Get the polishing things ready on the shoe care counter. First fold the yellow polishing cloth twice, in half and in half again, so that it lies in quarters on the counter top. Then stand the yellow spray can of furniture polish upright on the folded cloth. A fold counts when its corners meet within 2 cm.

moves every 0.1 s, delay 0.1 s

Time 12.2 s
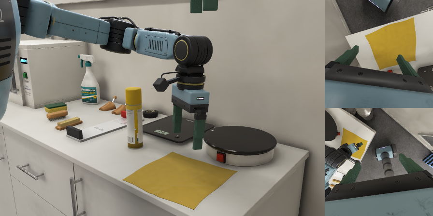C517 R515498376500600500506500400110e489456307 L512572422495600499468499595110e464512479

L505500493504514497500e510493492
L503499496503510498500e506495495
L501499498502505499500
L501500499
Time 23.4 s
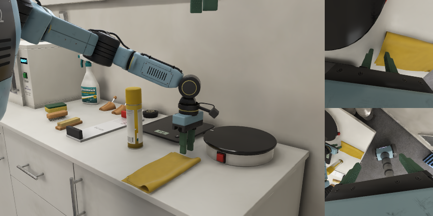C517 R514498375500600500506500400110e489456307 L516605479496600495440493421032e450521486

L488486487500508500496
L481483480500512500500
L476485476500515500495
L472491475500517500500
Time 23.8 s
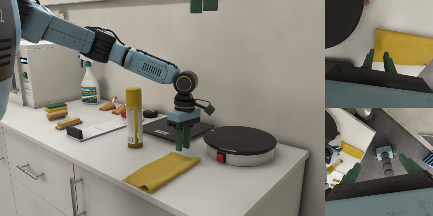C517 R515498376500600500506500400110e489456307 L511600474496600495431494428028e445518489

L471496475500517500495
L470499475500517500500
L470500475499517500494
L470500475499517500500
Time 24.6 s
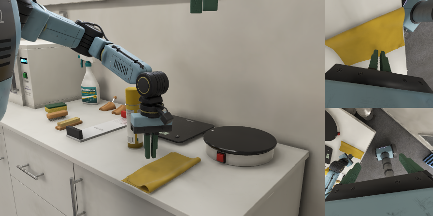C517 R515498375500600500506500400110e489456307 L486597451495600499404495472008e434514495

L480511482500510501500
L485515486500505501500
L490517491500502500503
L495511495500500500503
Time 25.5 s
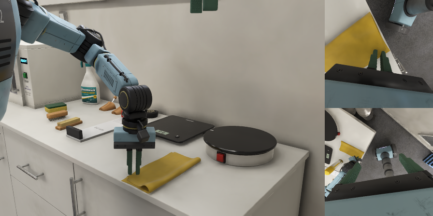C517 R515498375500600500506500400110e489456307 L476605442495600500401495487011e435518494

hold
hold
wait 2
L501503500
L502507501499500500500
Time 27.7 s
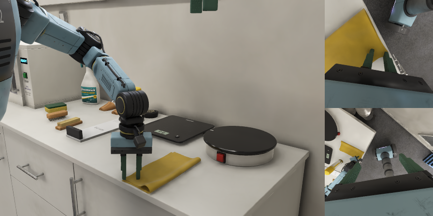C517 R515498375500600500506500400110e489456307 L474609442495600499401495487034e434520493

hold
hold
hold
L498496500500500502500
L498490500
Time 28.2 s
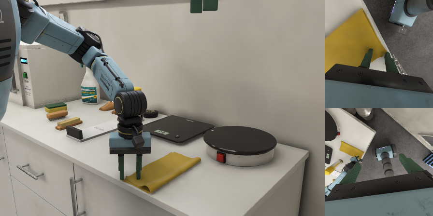C517 R514498375500600500506500400110e489456307 L473608442496600499401495487035e433519494

L500484500
L501482500
L500488500
hold
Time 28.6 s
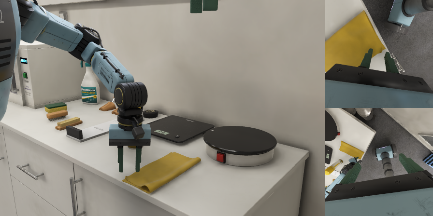C517 R514498375500600500506500400110e489456307 L473602442494600499401494487035e433517495

hold
L501500500
L502500501500499500500
L507499506500496500500
L514498512500492500500
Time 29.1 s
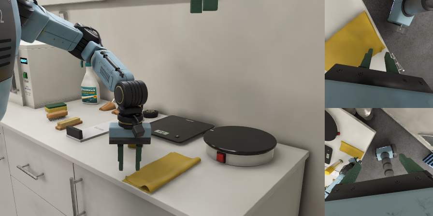C517 R515498375500600500506500400110e489456307 L473601442494600499401494487035e432516495

L523498519500488501500
L529498524500485501500
L531497525500483500500
L532496526500483500497
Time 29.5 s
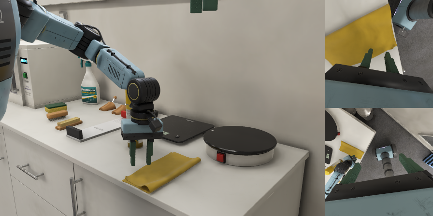C517 R514498376500600500506500400110e489456307 L482601450493600498405493470035e433515495

L532497526500483500500
L532497526500483500500
L532497526500483500500
L531497526500483500500
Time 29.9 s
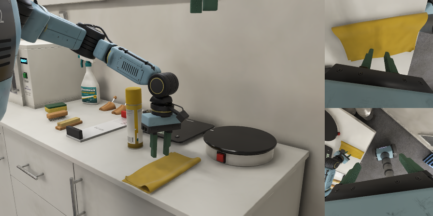C517 R514498376500600500506500400110e489456307 L496599462494600496416493446032e437516493

L529498524501483500500
L527500522501483500500e516501492
L524504519500486500500
L520508516500489500500
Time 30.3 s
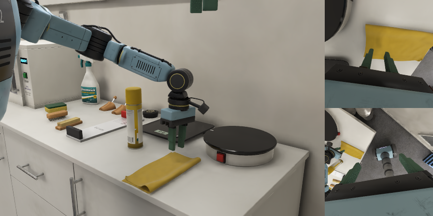C517 R514498376500600500506500400110e489456307 L509598472495600494433492426032e444517490

L513514511501494499500
L508517507501498499500
L503511504
L501504501
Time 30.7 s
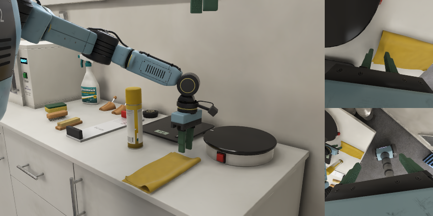C517 R515498375500600500506500400110e489456307 L515604478496600494441493420032e449520486

hold
hold
L500500499500501500500
L499505497500503500500
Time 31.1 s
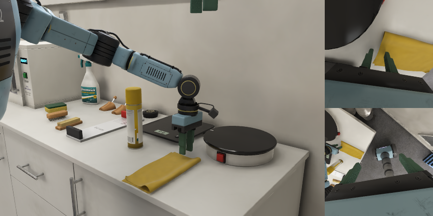C517 R514498375500600500506500400110e489456307 L515605478496600494441493420032e449521486

L497509495500506500500
L497510495
L499508496
L500506498
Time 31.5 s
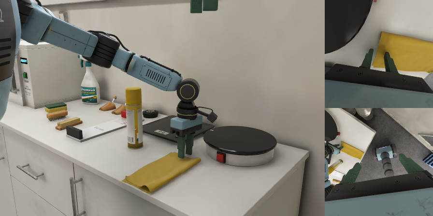C517 R515498375500600500506500400110e489456307 L515608476496600494436493423032e449522485

L499504499500500500495
L498504498
L497503496499500501494
L495503494
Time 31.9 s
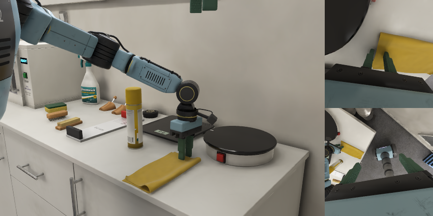C517 R514498375500600500506500400110e489456307 L515609476496600495436494423028e449523485

L495502493499501501492
L495502494
L496503497500500501494
L497503498
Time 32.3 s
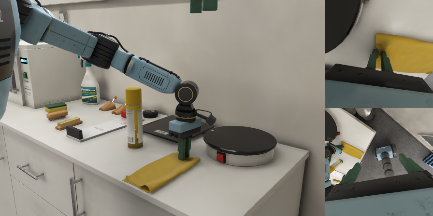C517 R514498375500600500506500400110e489456307 L513609474496600495436493424014e449523486

L497503499500500500495
L497503498
L496503499
L497503499
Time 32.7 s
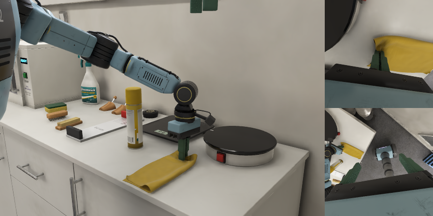C517 R514498375500600500506500400110e489456307 L513608473496600495436493424003e448523486

hold
hold
L502501504500499501500
L504500507499499502500
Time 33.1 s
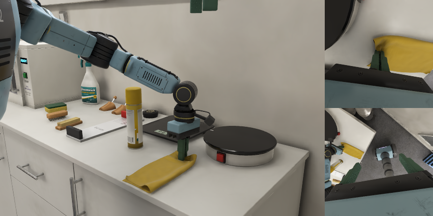C517 R514498375500600500506500400110e489456307 L512608473496600495436493424003e448522486

L506499509
L506497508501500500500
L502494504503500498500
L496490499504500496500
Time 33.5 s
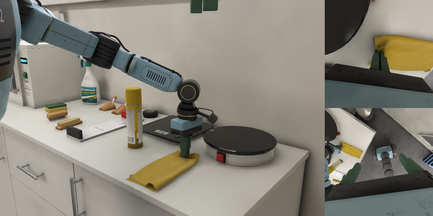C517 R515498376500600500506500400110e489456307 L515607476495600495436493423003e450523485

L491480494504500496500
L488470490504500496500
L486462487504499496500
L483460484504499497500
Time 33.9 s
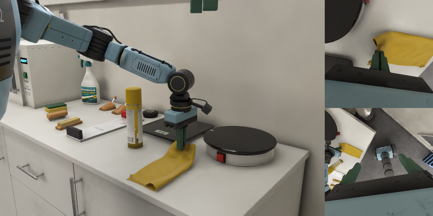C517 R515498376500600500506500400110e489456307 L510597473501600502436502423003e443518490

L482462482504500497500
L482467481504500497500
L483476482504500496500
L484486482504500496500
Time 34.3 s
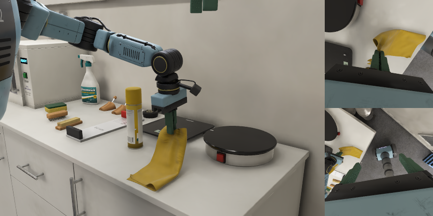C517 R514498375500600500506500400110e489456307 L502582465507599508437511423003e436511495

L484499481504500497500
L483510479505500497500
L482520476505500496500
L480528474504500496500
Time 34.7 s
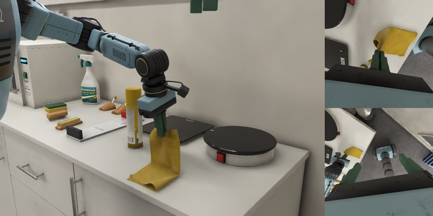C517 R515498376500600500506500400110e489456307 L495583456512598516438520424003e434511496

L480532474504500497500e509519492
L482533475504500496500e512521489
L485531478504501496500
L488526482504501497500
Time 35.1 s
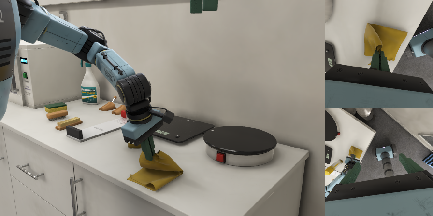C517 R515498375500600500506500400110e489456307 L487597445518596522439528426003e438519492

L493515490503500498500
L498505497
hold
hold
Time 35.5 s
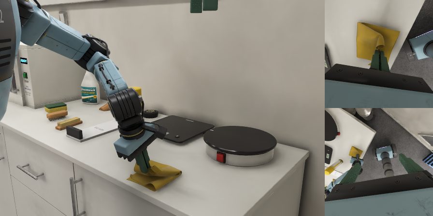C517 R515498376500600500506500400110e489456307 L485602441520595525440532427003e440525489

hold
L502503496501500499500
L503507491501500498500
L503508489
L502507491500500499523
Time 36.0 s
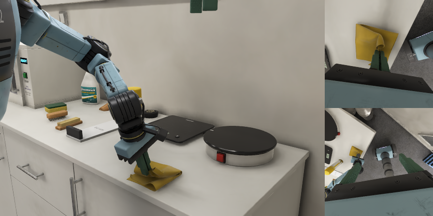C517 R514498376500600500506500400110e489456307 L486603440521594526440534427003e442527488

L501504495
hold
hold
L499500501499500501500
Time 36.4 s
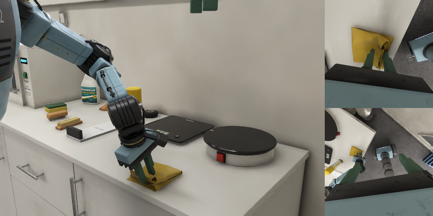C517 R514498376500600500506500400110e489456307 L486605437522594526440534427026e443529486

L495499502494500506500
L489498503489501510500
L483499508487500511500
L478501513486500512500
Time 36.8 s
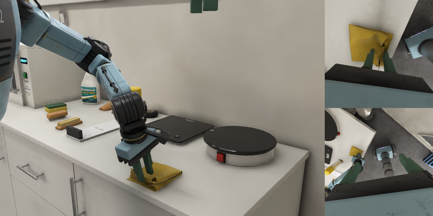C517 R515498375500600500506500400110e489456307 L484605438515597518438523425026e441526488

L479502509486500512500
L483503501487500511500
L489504497492500507500
L495505496
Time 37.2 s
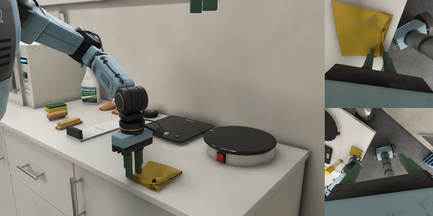C517 R514498376500600500506500400110e489456307 L475606441498600497436496423026e433519494

hold
L499501499
hold
hold
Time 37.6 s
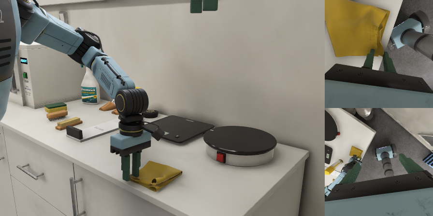C517 R514498376500600500506500400110e489456307 L474607440496600495436493423026e433520494

L500491500
L500483500
L501480500
L501482501
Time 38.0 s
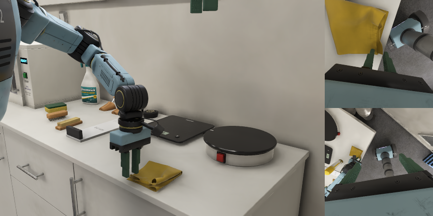C517 R515498376500600500506500400110e489456307 L474603440496600495436493423026e432518494

L500489500
hold
hold
L500500500
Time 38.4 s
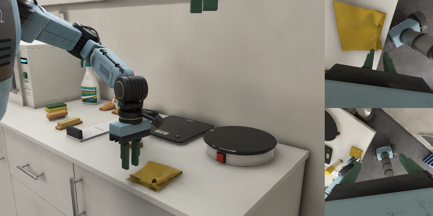C517 R515498376500600500506500400110e489456307 L474598440496600495436493423026e431516495

L500500500500499500500
L500502499501497499500
L500504498502493498497
L500506496504489498500
L501507496506486497500
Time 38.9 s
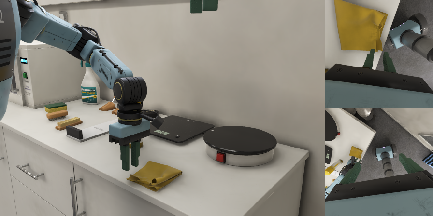C517 R515498376500600500506500400110e489456307 L474599439497600496441495420023e431517495

L500508495506485497500
L500508495505486497500
L500506497504489497500
L500504498503492498500e506504496
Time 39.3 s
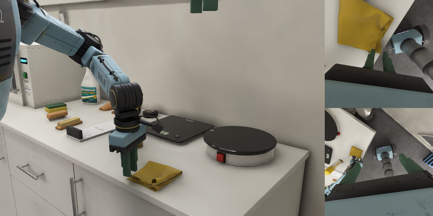C517 R515498375500600500506500400110e489456307 L474602437502600505459505409023e434522493

L500502499502495499500
hold
hold
hold
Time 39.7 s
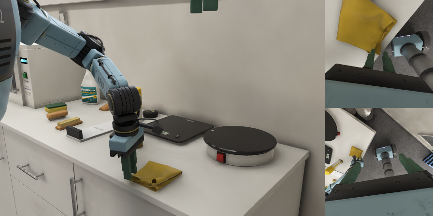C517 R515498375500600500506500400110e489456307 L474604437503600508467509406023e436523492

L499503499500501501500
L499508499499501501500
L499510499499501501500
L500509500
L500506500
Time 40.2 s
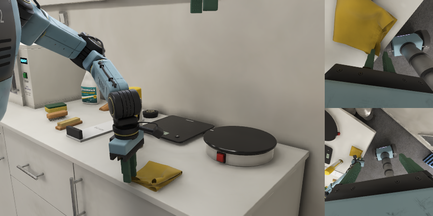C517 R515498375500600500506500400110e489456307 L474606436502600507466507406023e436524491

L500504500
L501503501499500500497
L501502503
L501501504500500500493
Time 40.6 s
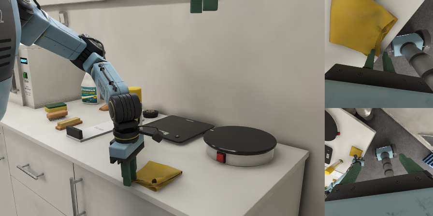C517 R515498375500600500506500400110e489456307 L474608436502600506465507406022e436525491

L501501503
L501501503500500500495
L501502503
L501502502500500500497
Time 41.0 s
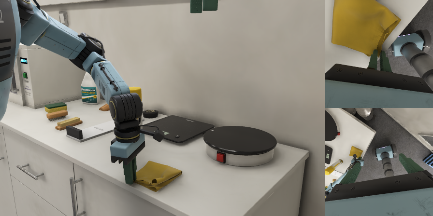C517 R514498375500600500506500400110e489456307 L474608438502600506465507406009e435524491

L501501503
L500502502500500500495
L500502502
hold
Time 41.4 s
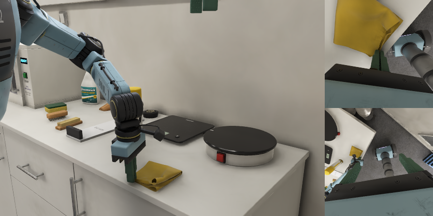C517 R514498375500600500506500400110e489456307 L475608439502600507465507406002e435524491

L500502501
hold
L500502501
hold
L501500502501500500510
L501498504503499499508
L502496504504499498514
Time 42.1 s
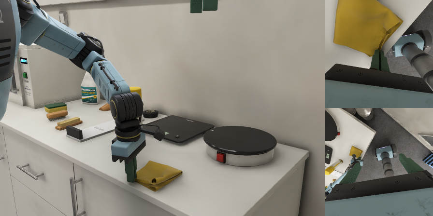C517 R514498375500600500506500400110e489456307 L475608439502600507465508407009e435524492

L502494505505499498500
L502494505505500498500
L502496505
L502500504
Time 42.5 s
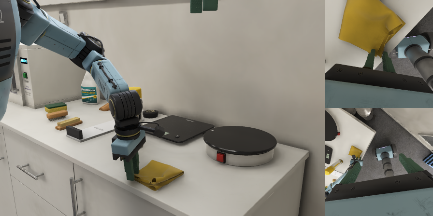C517 R514498375500600500506500400110e489456307 L476606442505599514467515407023e435524491

L502502504
L501503503
L500505502
L500505500
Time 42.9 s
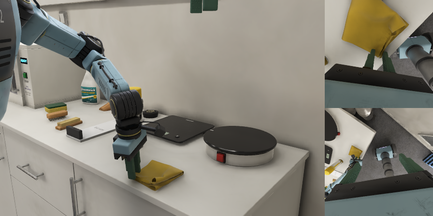C517 R515498375500600500506500400110e489456307 L477607443505599515467516407023e435523492

hold
L500498500
L500493500
L500486500
